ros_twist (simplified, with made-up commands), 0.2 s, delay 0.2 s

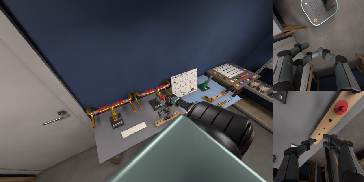R 285 -497 884, -7 22 -97, -91 -41 -3, 23, tips 0 -21 146, 12 20 146, -12 20 147. L 192 267 944, -2 -2 -100, -81 58 0, 8, tips 0 6 144, 12 -33 146, -12 -5 145. Base. Head -38 47. Camera 113 -50 1693, 54 -42 -73, -61 -79 0

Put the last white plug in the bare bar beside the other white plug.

right_twist: {linear: {x: -0.064, y: -0.253, z: -0.005}, angular: {x: -0.42, y: -0.04, z: 0.27}}
right_gripper: {position: 0.023}
right_thumb: {thumb_x: 0.000, thumb_y: 0.000, thumb_z: 0.000}
right_index: {index_x: 0.000, index_y: 0.000, index_z: 0.000}
right_middle: {middle_x: 0.000, middle_y: 0.000, middle_z: 0.000}
left_twist: {linear: {x: 0.000, y: -0.002, z: 0.001}, angular: {x: 0.00, y: 0.00, z: 0.00}}
left_gripper: {position: 0.007}
left_thumb: {thumb_x: 0.000, thumb_y: 0.000, thumb_z: 0.000}
left_index: {index_x: 0.000, index_y: 0.000, index_z: 0.000}
left_middle: {middle_x: 0.000, middle_y: 0.000, middle_z: 0.000}
cmd_vel: {linear: {x: 0.000, y: 0.000}, angular: {z: 0.00}}
head: {pan: 0.00, tilt: 0.00}
